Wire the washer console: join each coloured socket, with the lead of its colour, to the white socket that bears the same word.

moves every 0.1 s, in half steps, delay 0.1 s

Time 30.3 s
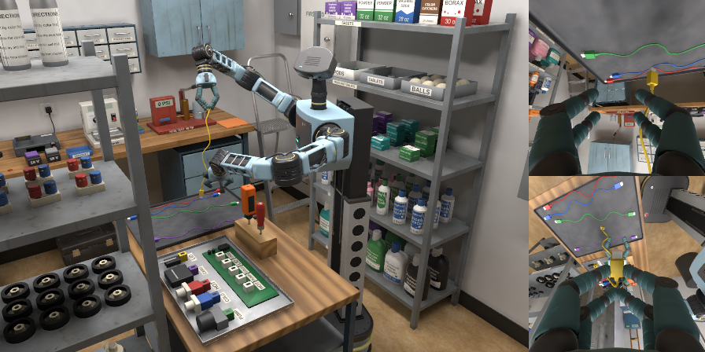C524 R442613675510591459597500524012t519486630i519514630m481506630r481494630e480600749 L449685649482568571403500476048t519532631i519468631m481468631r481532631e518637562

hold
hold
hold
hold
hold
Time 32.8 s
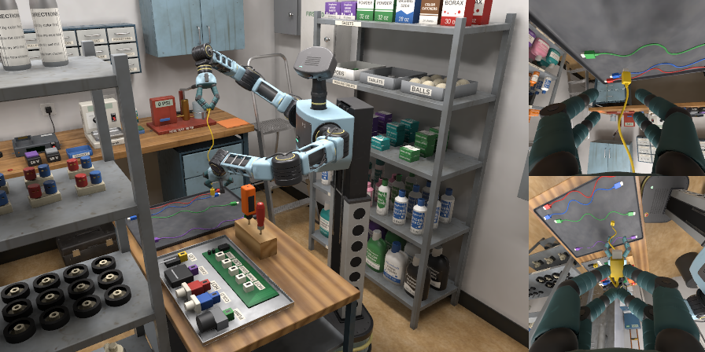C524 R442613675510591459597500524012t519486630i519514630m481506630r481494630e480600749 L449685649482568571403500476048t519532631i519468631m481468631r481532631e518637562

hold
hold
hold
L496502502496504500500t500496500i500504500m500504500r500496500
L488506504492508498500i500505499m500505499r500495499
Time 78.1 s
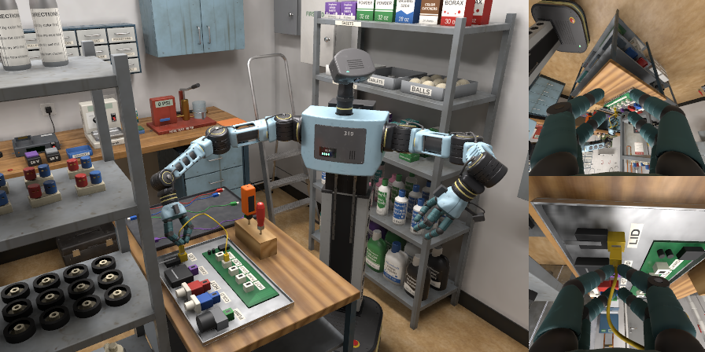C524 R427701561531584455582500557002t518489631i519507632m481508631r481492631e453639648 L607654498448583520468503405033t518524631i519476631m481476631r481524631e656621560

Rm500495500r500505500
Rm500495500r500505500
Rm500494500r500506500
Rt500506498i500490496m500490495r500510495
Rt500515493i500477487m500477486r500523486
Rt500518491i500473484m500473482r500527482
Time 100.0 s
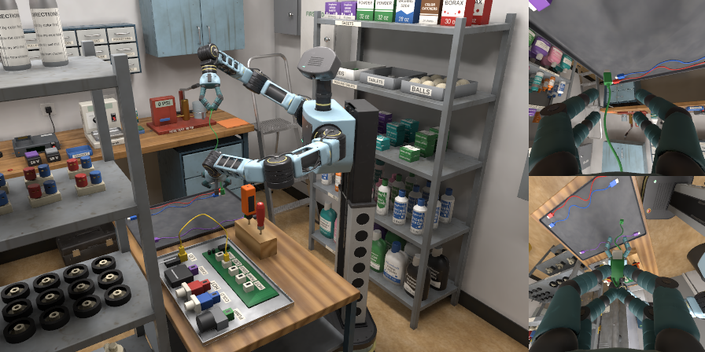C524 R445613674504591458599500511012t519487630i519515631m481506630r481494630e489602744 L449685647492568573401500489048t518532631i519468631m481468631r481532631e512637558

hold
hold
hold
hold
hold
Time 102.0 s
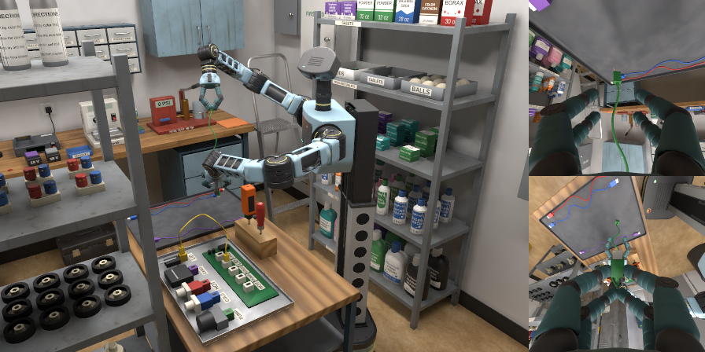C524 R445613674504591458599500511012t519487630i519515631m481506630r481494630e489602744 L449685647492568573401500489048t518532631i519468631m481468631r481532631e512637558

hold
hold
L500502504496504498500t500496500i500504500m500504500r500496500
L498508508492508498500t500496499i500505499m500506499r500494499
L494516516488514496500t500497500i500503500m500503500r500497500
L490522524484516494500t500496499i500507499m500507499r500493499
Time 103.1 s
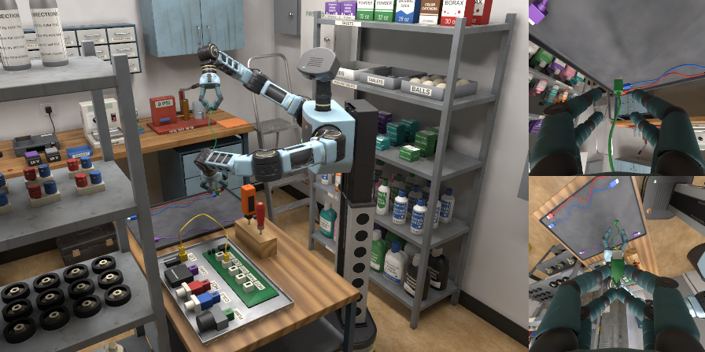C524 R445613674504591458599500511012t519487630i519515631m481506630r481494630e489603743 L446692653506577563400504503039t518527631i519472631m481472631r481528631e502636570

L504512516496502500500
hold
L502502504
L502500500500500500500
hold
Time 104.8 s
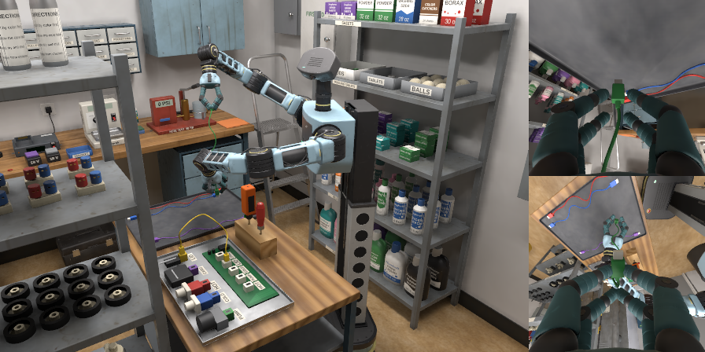C524 R445613674504591458599500511010t519489629i519514631m481504630r481495630e489603743 L446699663511581557401507509026t518522631i519480631m481481630r481519630e497639581

Li500498500
Lt500494499i500505500m500505500r500495500
Li500505500m500505500
Lt500494500i500505500m500505500
Lt500495500i500505500m500505500r500495500
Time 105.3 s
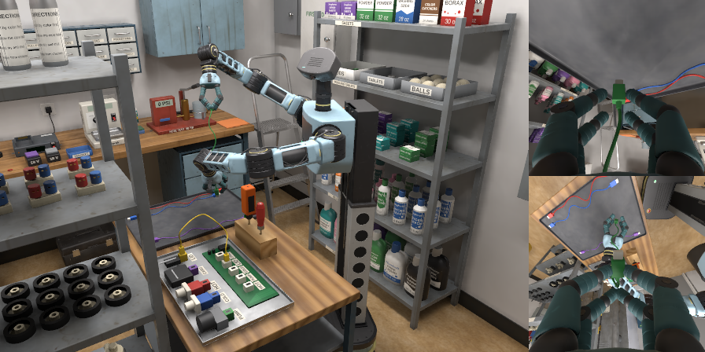C524 R445613674504591458599500511010t519489629i519514631m481504630r481495630e489603743 L446699663511581557401507509023t518519631i519480631m481481631r481519631e497639581

Lt500495500i500505500m500505500r500495500
Lt500495500i500505500m500505500r500495500
Lt501500500i500501500m500505500r500495500
Lm500505500r500495500
Li500500499m500505500r500495500
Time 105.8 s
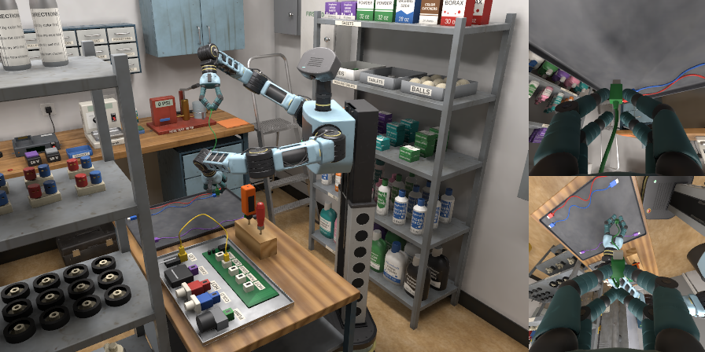C524 R445613674504591458599500511010t519489629i519514631m481504630r481495630e489603743 L446699663511581557401507509015t519515632i519483632m481488631r481512631e497639581

Lm500505500r500495500
Lm500505500r500495500
Lt499493497i500510496m500509496r500491496
Lt499480490i500529485m500526483r500474483
Lt500470482i500543470m500539466r500461466
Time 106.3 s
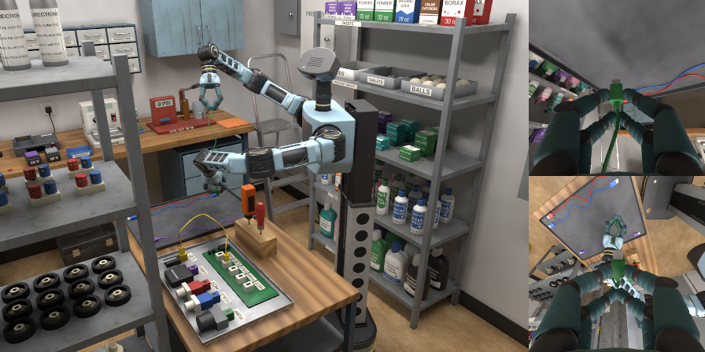C524 R445613674504591458599500511010t519489629i519514631m481504630r481495630e489603743 L446699663511581557401507509013t519514631i519485630m481494631r481506631e497639581

L504492496t500468479i500545464m500541461r500459461
L504478490498498500500
R504508502498500500500 L504456478496496502500
R504522504496500500500i500454461 L506430464494494502500t500470481
R502550510494500500500 L508410452492494502500
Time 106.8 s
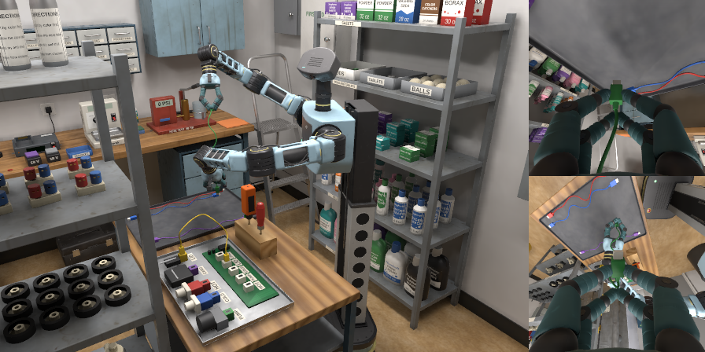C524 R445613674505591458599500511010t519489629i519514631m481504630r481495630e489603744 L447696661510582557401507508010t518512629i519486630m481495630r481504630e497636579

R502578514490500498500 L510396446490494502500
R500604520486500498500t500530480i500454462 L510390444488494502500
R500620522484500498500 L508386444488492502500
R502624522484500498500e514568566 L508386452488492502500
R502626516484500498500 L506386464488492502500
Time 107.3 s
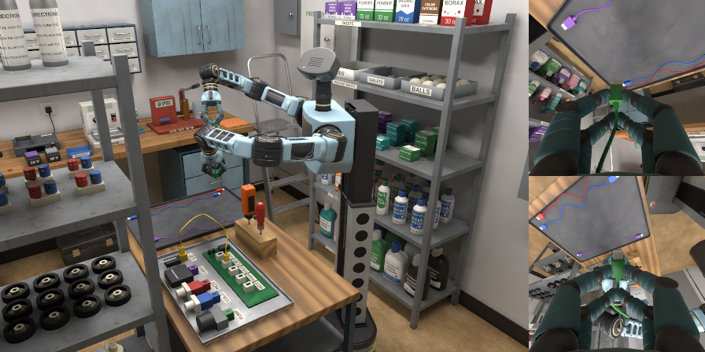C524 R444634678505586449599500511010t519489629i519514631m481504630r481495630e490614756 L448671648504587550400504501010t518512629i519486630m481495630r481504630e503624571

R504622504484500498500 L506384482488494502500
R504618488486500498500 L504386500486494502500
R506612472486500498500 L502384512486492502500
R506608458486500500500 L502386520488492502500
R508606450486500500500 L502388522488492502500
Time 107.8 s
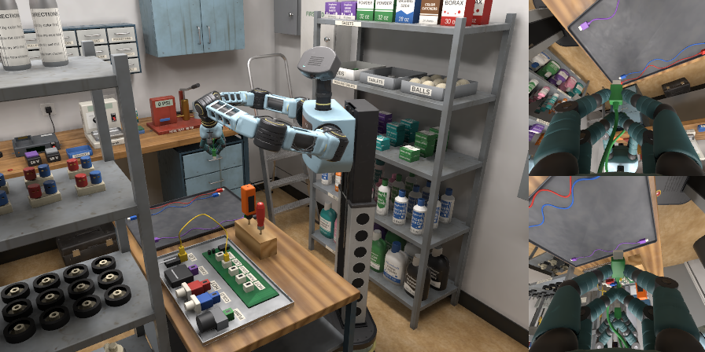C524 R445661676507579440599499511010t519489629i519514631m481504630r481495630e492628765 L448646646500591541400502495010t518512629i519486630m481495630r481504630e505611573

R510604444486500500500 L502394522490494502500i499545463e500444560
R508602444488502500500 L502410518490494502500
R508598448488502500500 L502432514
R506582454490500500500e490538478 L502456508496496502500
R504562464492500500500e490528478
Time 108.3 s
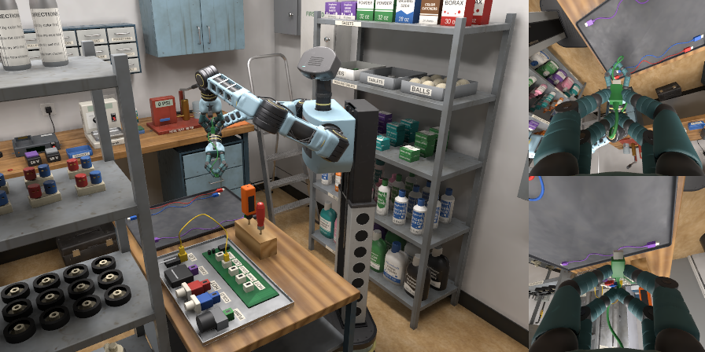C524 R446685664507573432599500511010t519489629i519514631m481504630r481495630e490640762 L448625650497594534400501490010t518512629i519486630m481495630r481504630e506599584

R504538476
R502518488498502500500
hold
hold
hold
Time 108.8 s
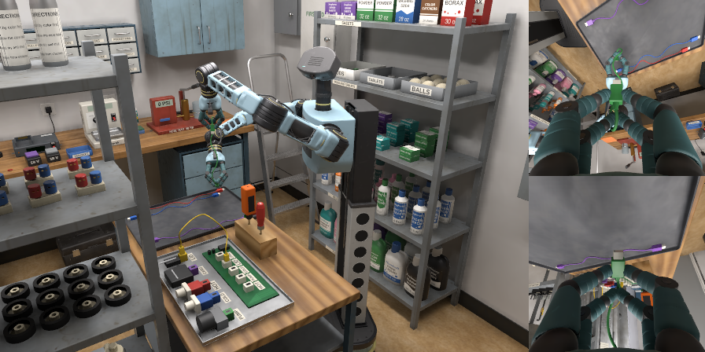C524 R446692660507571430599500510010t519489629i519514631m481504630r481495630e489644759 L448624650496594534401500489010t518512629i519486630m481495630r481504630e506598585

hold
hold
hold
R502498498
L504500498
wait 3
R504496500t500526484i500458468m500463467r500537468
R504494500t500509495i500477487m500484488r500516488
Rt500488501i500506499m500515500r500485500
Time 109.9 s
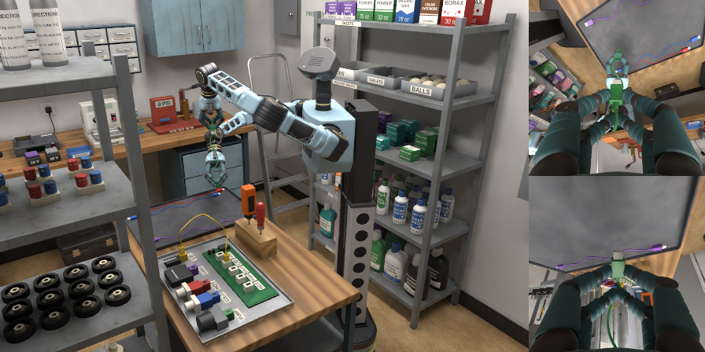C524 R446691660507571430599500510010t519489629i519514631m481504630r481495630e489644759 L448624650496594534401500489010t518512629i519486630m481495630r481504630e506598585

R502496500t500480502i500518501m500527502r500473502
R502494504t499479501i500522501m500528502
R500490512498500500500t499487501i500517501m500519501
R500484524496500500500t500496500i500507500m500508500r500492500
R500478532494500500500t500501500i500501500
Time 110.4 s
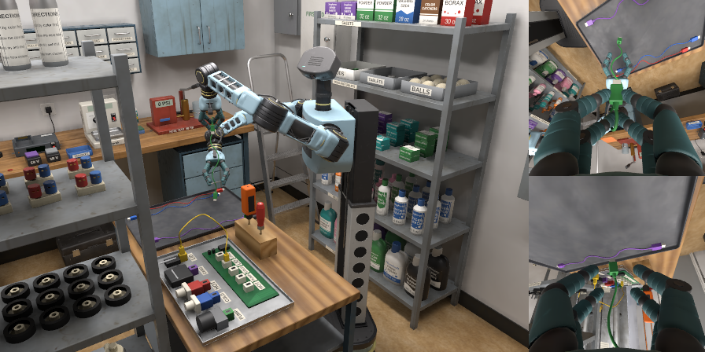C524 R446690661507571430599500510049t518467631i519531631m481530631r481471631e489643760 L448624650496594534401500489010t518512629i519486630m481495630r481504630e506598585

R500472536
R500466534496498500500
R500460528
R498458524 L502498498
R500464516
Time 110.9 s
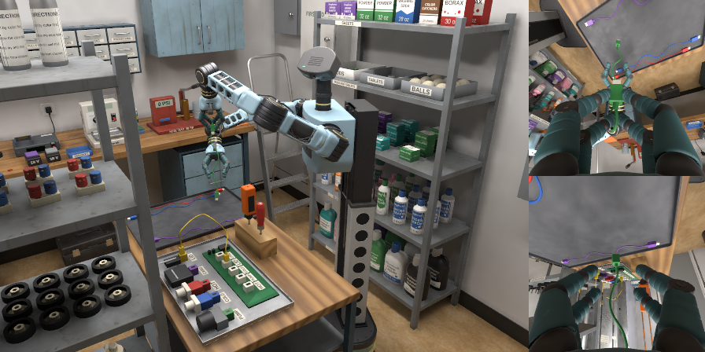C524 R446684668508568427599500511049t518468631i519533631m481532631r481468631e493642765 L448624650496594534401500489010t518512629i519486630m481495630r481504630e506598585

R500472512
hold
R502492500
hold
hold
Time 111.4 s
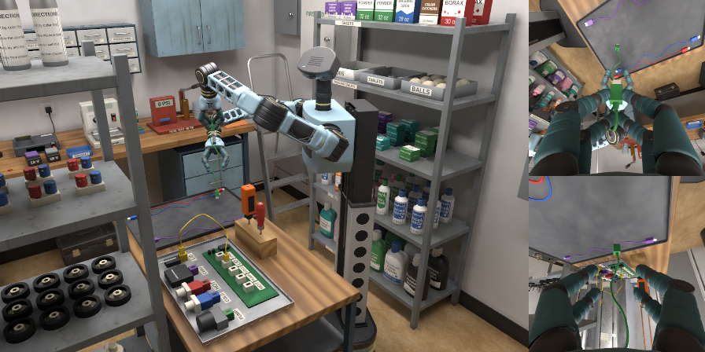C524 R445679671508568427599500511049t518468631i519533631m481532631r481468631e494640767 L448624650496594534401500489010t518512629i519486630m481495630r481504630e506598585

hold
R504498500
hold
hold
hold
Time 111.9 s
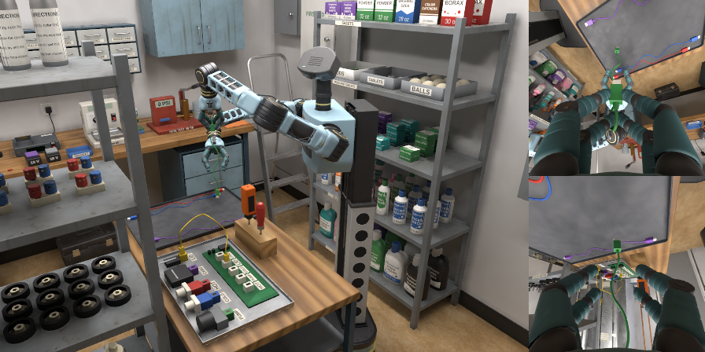C524 R445678671508568427599500511049t518468631i519533631m481532631r481468631e494640767 L448624650496594534401500489010t518512629i519486630m481495630r481504630e506598585

hold
hold
hold
hold
hold
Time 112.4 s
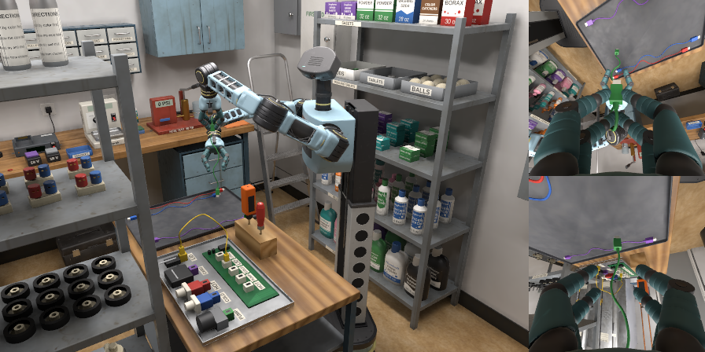C524 R445678671508568427599500511049t518468631i519533631m481532631r481468631e494640767 L448624650496594534401500489010t518512629i519486630m481495630r481504630e506598585

hold
hold
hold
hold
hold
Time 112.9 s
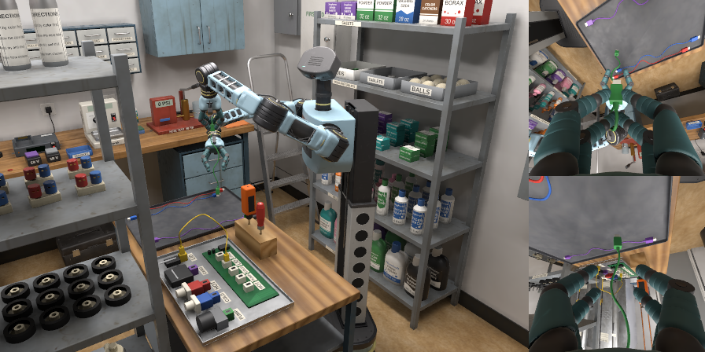C524 R445678671508568427599500511049t518468631i519533631m481532631r481468631e494640767 L448624650496594534401500489010t518512629i519486630m481495630r481504630e506598585

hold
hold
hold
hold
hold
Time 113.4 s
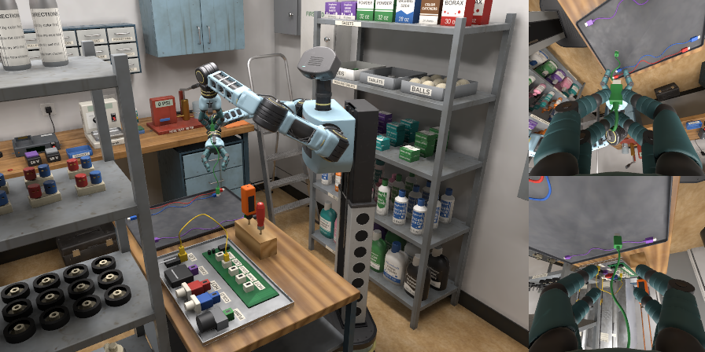C524 R445678671508568427599500511049t518468631i519533631m481532631r481468631e494640767 L448624650496594534401500489010t518512629i519486630m481495630r481504630e506598585

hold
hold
R502504496502502500500t500503500i500497500m500496500r500504500
R504510494t500505500i500493499m500493499r500507499
R506518490504502502500t500516496i500475493m500475493r500525493
R506526486508502504500t500506499i500491498m500491498r500509498
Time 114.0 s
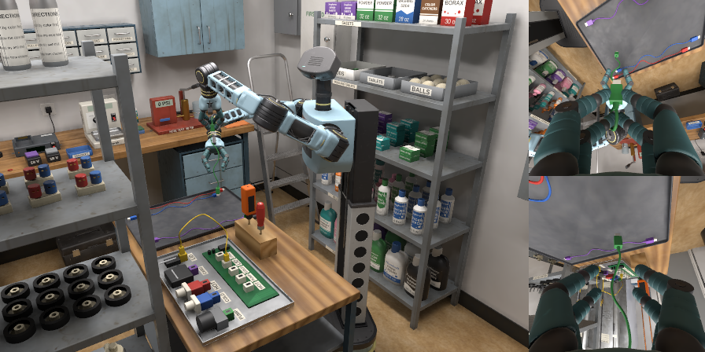C524 R445679670507569428599500510044t518470631i519530631m481529631r481471631e493640766 L448624650496594534401500489010t518512629i519486630m481495630r481504630e506598585

R506532482510504504500t500498501i500503501m500504501r500496501
R506536480510504504500
R508536480510504502500
R508536482510504502500
R508534482508504504500
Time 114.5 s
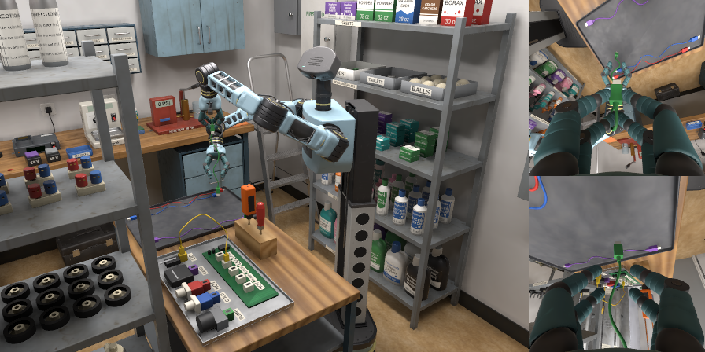C524 R446686667504573432600502508037t518473631i519525630m481525630r481475631e492641764 L448624650496594534401500489010t518512629i519486630m481495630r481504630e506598585

R508532484508504504500
R506526486
R504518490506502502500
R504510494
hold
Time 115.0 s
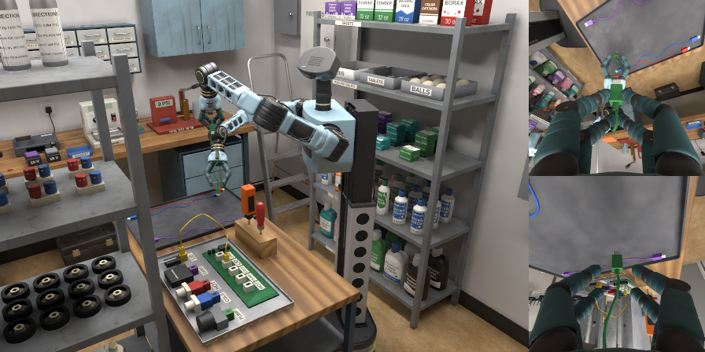C524 R447694663501577436600503506039t518472631i519528631m481528631r481473631e490642761 L448624650496594534401500489010t518512629i519486630m481495630r481504630e506598585

hold
hold
R502504496500502500500t500505500i500496500m500496500r500504500
R502510492500506502500t500509498i500487497m500487497r500513497
R504516486500508502500t500504500i500496500m500496500r500504500
R504518482500508502500t500511497i500485496m500484496r500516496
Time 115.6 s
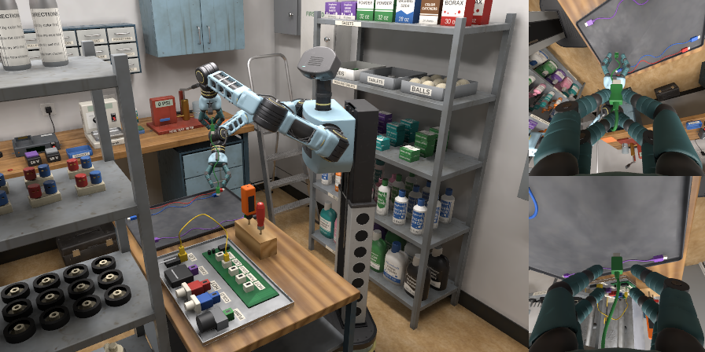C524 R447695663500578437600504504032t518476631i519524630m481524631r481476631e490642761 L448624650496594534401500489010t518512629i519486630m481495630r481504630e506598585

R504514482t500498500i500503501m500503501r500497501
R502506484t500498500
R502502490t500495502i500507502
Rm500504501
hold
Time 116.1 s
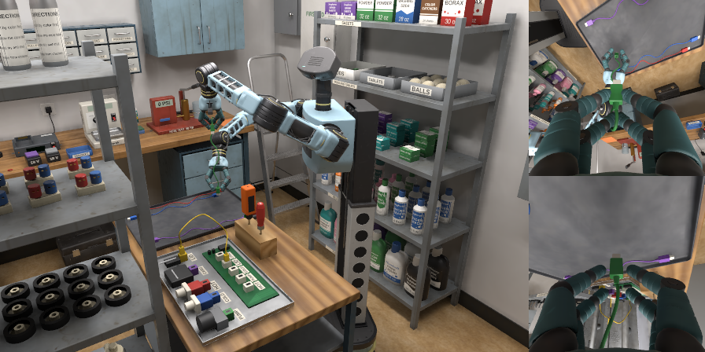C524 R447698659497577437600504501027t518478630i519521630m481521630r481479630e488643759 L448624650496594534401500489010t518512629i519486630m481495630r481504630e506598585

Rt500505500i500496500m500496500r500504500
hold
Rt500506499m500496500
Rt500505500i500496501m500496501r500504501
Rt500505500i500496500m500496500r500504500
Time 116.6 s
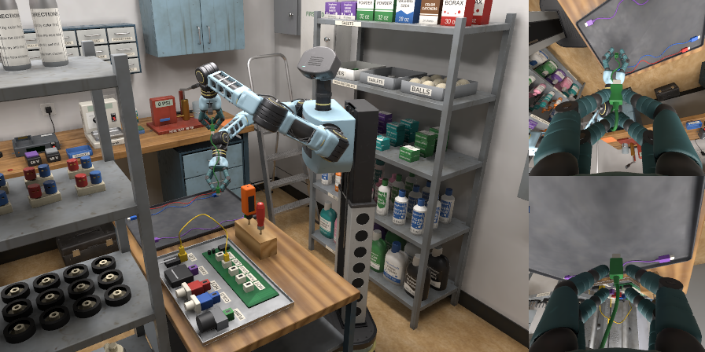C524 R447698659497577437600504501021t518482631i519519631m481519631r481481631e488643759 L448624650496594534401500489010t518512629i519486630m481495630r481504630e506598585

Rt500504500i500496500m500496500r500504500
Rt500505500i500495500m500495500r500505500
Rt500499500i500499500m500495500r500505500
Rt500499500m500495500r500505500
Ri500500499m500495500r500505500
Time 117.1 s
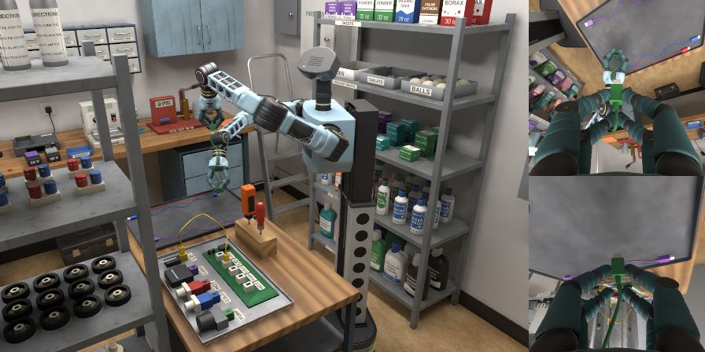C524 R447698659497577437600504501015t518486632i519517632m481512631r481488631e488643759 L448624650496594534401500489010t518512629i519486630m481495630r481504630e506598585

Rm500495500r500505500
Rm500495500r500505500
Rm500495500r500505500
Rt500514494i500480492m500482491r500518491
Rt500526486i500463478m500466475r500534475
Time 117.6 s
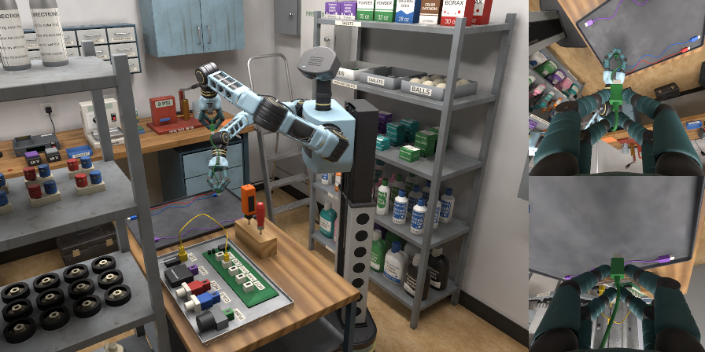C524 R447698659497577437600504501016t518485631i519517631m481507631r481493631e488643759 L448624650496594534401500489010t518512629i519486630m481495630r481504630e506598585

Rt500534477i500454462m500458458r500542458
R502496500t500532479i500454463m500459460r500541460
R502488506
R500478514502498500500t500530480 L504500498
R498460526i500454462 L500504492
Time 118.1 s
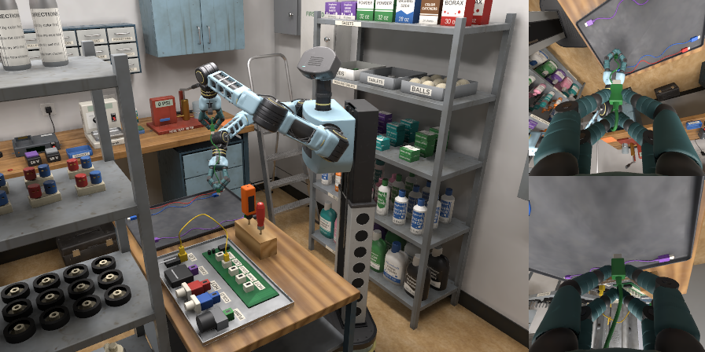C524 R447697660497578437600504501010t518489629i519515630m481504630r481496630e489643759 L448624650496594534401500489010t518512629i519486630m481495630r481504630e506598585

R494442534504496498500e508470518 L496510482502500500500
R486426534504494498500 L490522466506500500500
R476416528506494498500 L486530452508502500500
R462410514506492498500 L480538440510502500500
R450406502508492498500 L478542434510502500500
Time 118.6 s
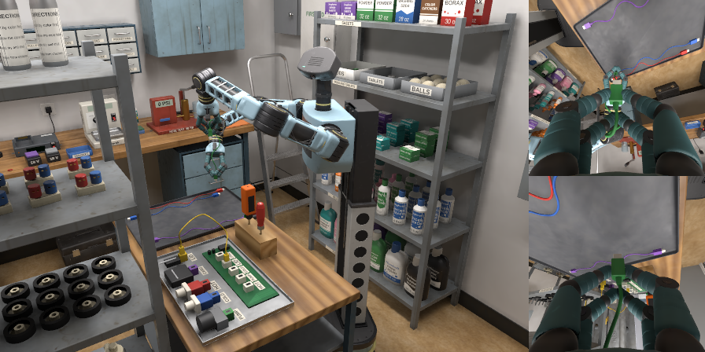C524 R444682667500579439600503504010t518489629i519515630m481504630r481496630e490637762 L445628644497593537401501490010t518512629i519486630m481495630r481504630e506601581

R442406494508492498500 L478544432510500500500
R440406492508492498500 L478544432508500500500
R442408494506494498500 L478544434508500500500
R448416494506494498500 L478544434508500500500
R462434496 L478544434510500500500
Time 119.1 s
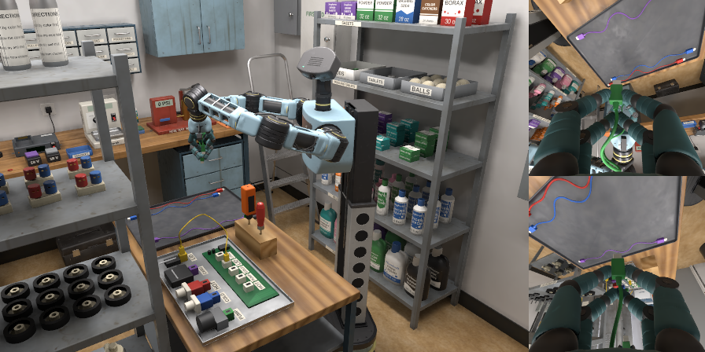C524 R430662666505583444599501510010t518489629i519515630m481504630r481496630e484628750 L440638629497590544400502490010t518512629i519486630m481495630r481504630e507609571

R474456496504496500500 L476544434510502500500
R488476498 L476542434510502500500
L478542436508500500500
L480540440508500500500
L482538444508500500500
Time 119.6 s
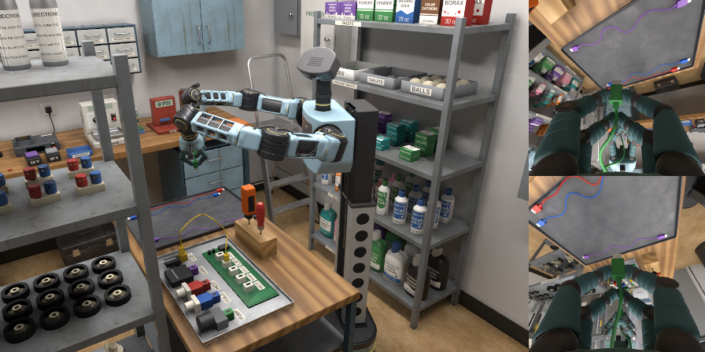C524 R425654665507584446599500513010t518489629i519515630m481504630r481496630e481624741 L434648613498586551400503491010t518512629i519486630m481495630r481504630e508616566

L486530456506500500500
L490522470504500500500
Rt500530481i500454461 L496512484
hold
hold
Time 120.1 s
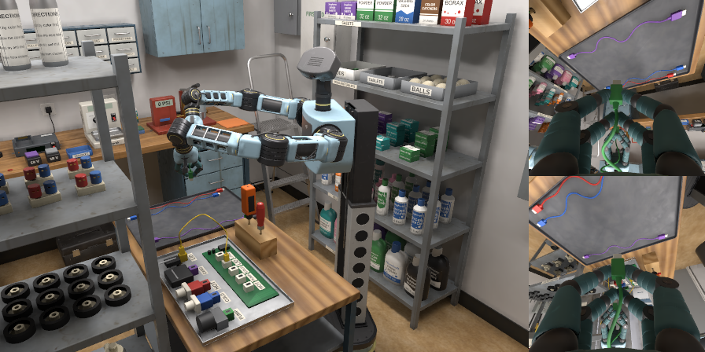C524 R425654665507584446599500513010t518489629i519515630m481504630r481496630e481624741 L431654605498584555400503492010t518512629i519486630m481495630r481504630e507621565

hold
R502498502
hold
L502498504
L504496506
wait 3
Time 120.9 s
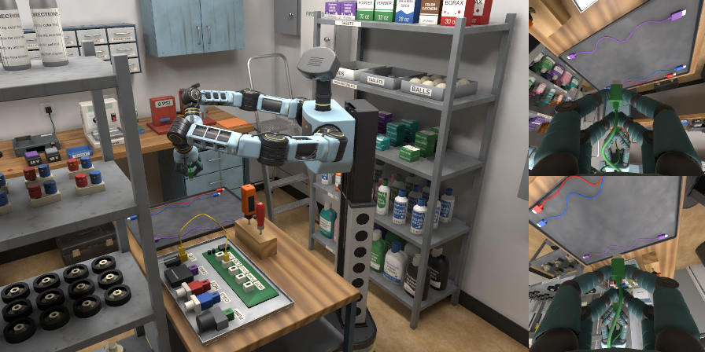C524 R425654665507584446599500513010t518489629i519515630m481504630r481496630e481624741 L431654606498584554400503492010t518512629i519486630m481495630r481504630e507621565

hold
L502500500 B499504504
B496515517
B492529534
B488541547
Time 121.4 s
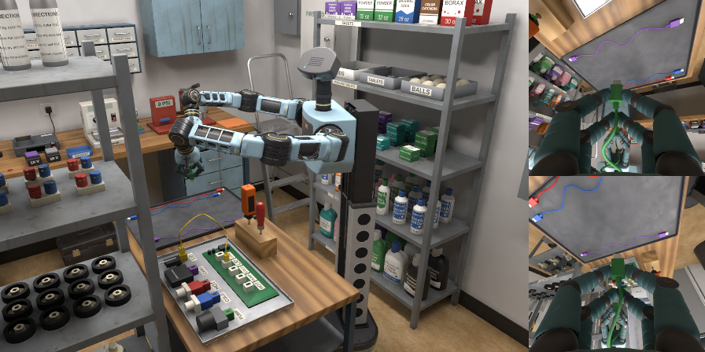C524 R426654659509583445599500516010t518489629i519515630m481504630r481496630e481624737 L434654600497584554401504489010t518512629i519486630m481495630r481504630e510621562

Rt501529482i500454460 B486548554
L510498490502500502500 B486549555
B488542548
B492529534
B496514517
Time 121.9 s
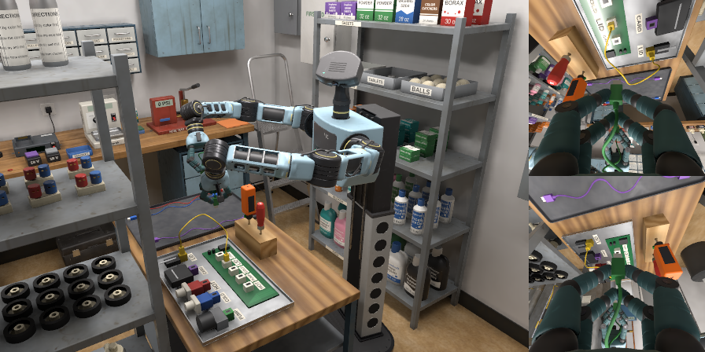C524 R443654606518584450594500534010t519489629i519515630m481504630r481496630e480623697 L461654549486583554405503470010t518512629i519486630m481495630r481504630e542621530

L492498520 B499509510
B500517519
B499531535
B498543548
B498549554
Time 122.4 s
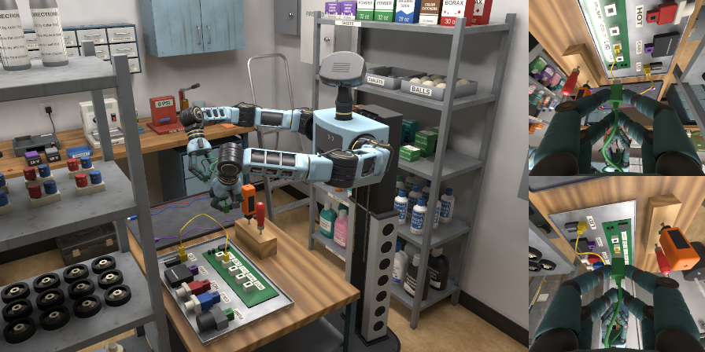C524 R448655588524583450591500542010t519489629i519515630m481504630r481496630e480624678 L472654533482584551407503462010t518512629i519486630m481495630r481504630e555621518

B498549553
B498541545
B498529532
B499513516
hold
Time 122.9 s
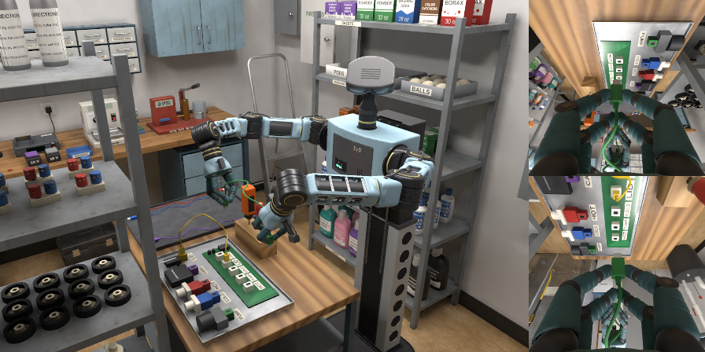C524 R470654545530584455583500556010t519489629i519515630m481504630r481496630e485624640 L501654494473583549415503448010t518512629i519486630m481495630r481504630e587621494

hold
hold
hold
hold
hold
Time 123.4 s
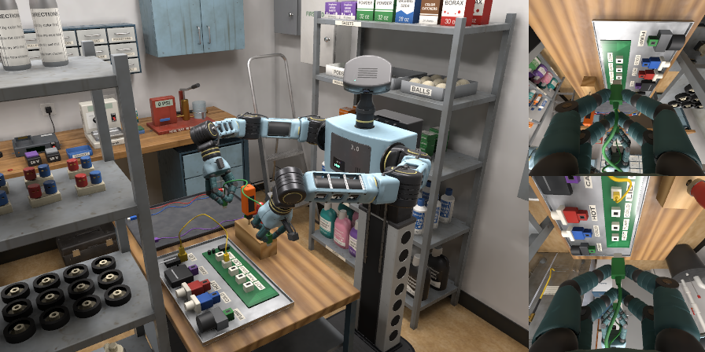C524 R469654545531584455583500556010t519489629i519515630m481504630r481496630e485624638 L501654495473584548415503448010t518512629i519486630m481495630r481504630e588621493

hold
hold
Rt499529483i501454459
hold
hold
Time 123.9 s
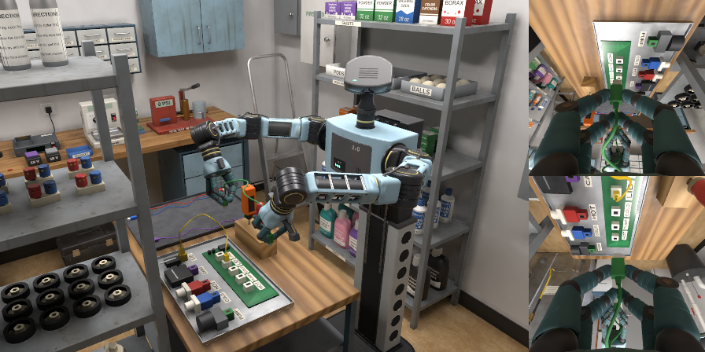C524 R469654545531584455583500556010t519489630i519514630m481504630r481496630e485624638 L501654495473584548415503448010t518512629i519486630m481495630r481504630e588621493

hold
Re504482498
Re508462500
Re512448498
Re516444494
